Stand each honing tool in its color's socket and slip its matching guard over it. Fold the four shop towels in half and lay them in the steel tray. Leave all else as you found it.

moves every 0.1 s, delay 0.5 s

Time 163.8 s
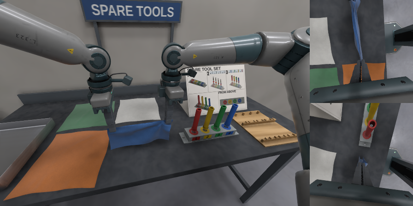C532 R516581348500600500521500402002e600511334 L461581336501600500522500402004e404478283 E489532

R500489499 L500490499
L500494499
hold
hold
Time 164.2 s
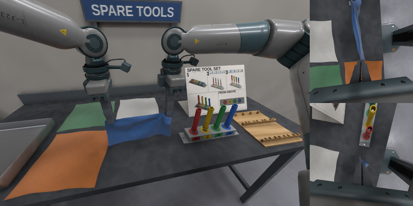C532 R516572348500600500521500402002e599506331 L461572336501600500522500402004e404476279 E489532

hold
L500499499
hold
R500499499
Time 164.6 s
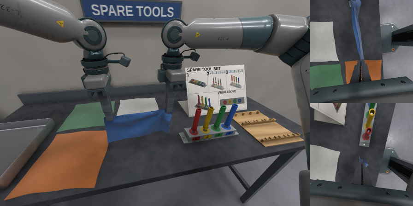C532 R516568348500600500521500402002e599504330 L461569336501600500521500402004e404475278 E489532

hold
hold
hold
hold
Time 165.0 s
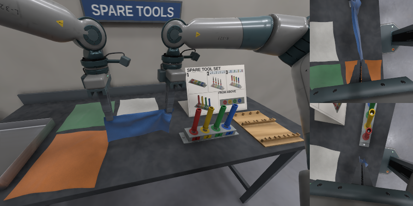C532 R516568348500600500521500402002e599504330 L461568336501600500522500402004e404475278 E489532

hold
hold
hold
hold
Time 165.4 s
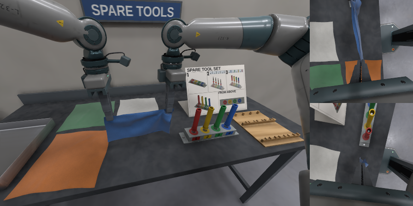C532 R516568348500600500521500402002e599504330 L461568336501600500522500402004e404475278 E489532

hold
hold
hold
hold
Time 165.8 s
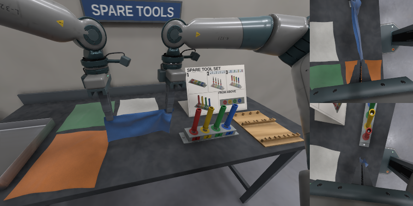C532 R516568348500600500521500402002e599504330 L461568336501600500522500402004e404475278 E489532

B500503500
B500511500
B500522500
B500534501
B500544501
B500552501
B500559501
B500564501
B500567500
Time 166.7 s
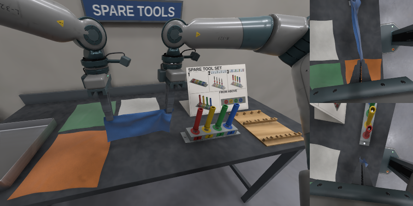C532 R516568348499600499521500402002e597504330 L460568336500600500521500402004e402475277 E488532

B500568501
B500567501
B500564501
B500560501
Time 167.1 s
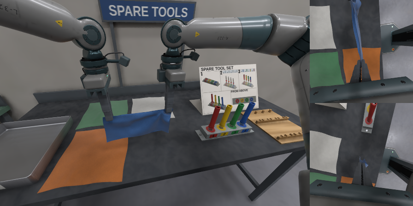C532 R516568348500600500521500402002e598504330 L460568336501600500522500402004e403475278 E489532

B500553501
B500545501
B500535501
L503499499500500501500 B500524500
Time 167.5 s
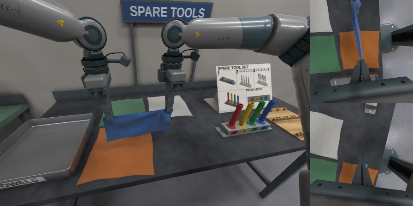C532 R516568348500600500521500402002e599504330 L461568336501600500522500402004e404475278 E489532

B500513500
hold
hold
hold
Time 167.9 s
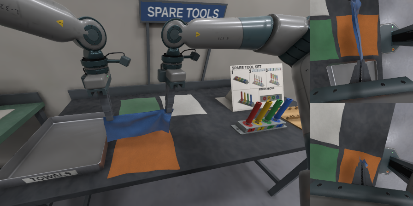C532 R516568348501600500521500402002e600504330 L461568336501600500521500402004e404475278 E489532

hold
L498499499
hold
hold
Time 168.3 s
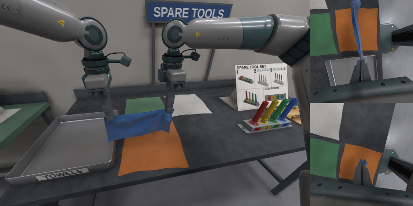C532 R516568348500600500521500402002e600504330 L461568336500600500521500402004e405475278 E489532

hold
R498499498 L498499498
R494498496 L494498496
R489497493 L489497494
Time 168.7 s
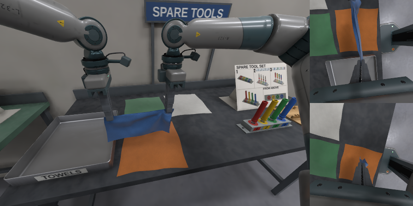C532 R516568348500600500521500402002e599504330 L461568336500600500521500402004e404475278 E489532

R483495491 L483496491
R477494488 L477495488
R471493485 L471493485
R464493481500501500500 L464493482500501500500
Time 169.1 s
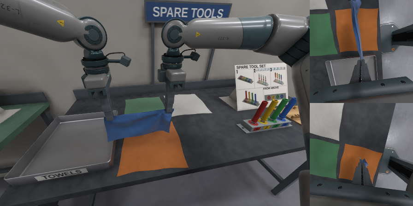C532 R516568348500600500521500402002e599504330 L461568336500600500521500402004e404475278 E489532

R458492479e461486503 L458492480e460511477
R453493477e456485502 L454493478e453519477
R451494477e453485501 L451494478e448526478
R450496476 L450496477e448530477
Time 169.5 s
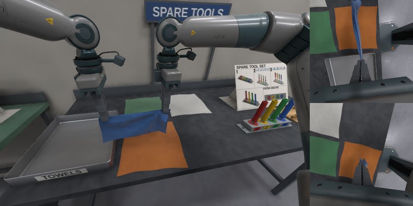C532 R511567346500600500521500402002e595502331 L456567334500600500522500402004e400475275 E489532

R450496476500501501500 L449497477499501501500e451530475
R450498476 L449498477e452534475
R449498476 L449499478e455535473
R449500477 L449500478e458536473
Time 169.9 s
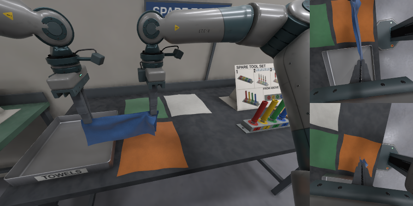C532 R499565340500600500520500402002e583498332 L443565328501600500521500402004e387477266 E489532

R449500478 L450500479e460539473
R452501478 L452500479
R455502479500501501500 L454502480
R460505481 L460504482500501501500
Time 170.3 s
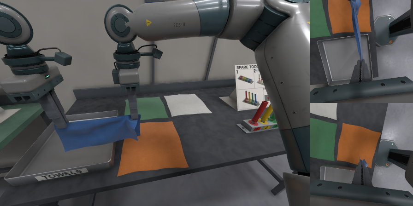C532 R482564332501600500520499402002e567493332 L427564321501600500520500402004e370487257 E489532

R466507484 L466507484
R473511487 L473511487
R479514490 L479514490
R487517493 L486516493
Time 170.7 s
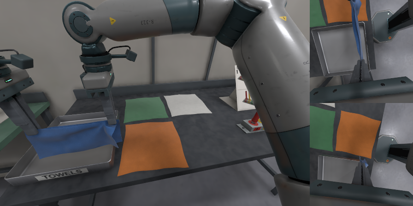C532 R465564325501600500520499402002e550492330 L410564314501600500520500402004e357500248 E489532

R492518495 L492518496
R497518497 L497518498
R500517499 L500517498
R501515499 L501514499e495512503
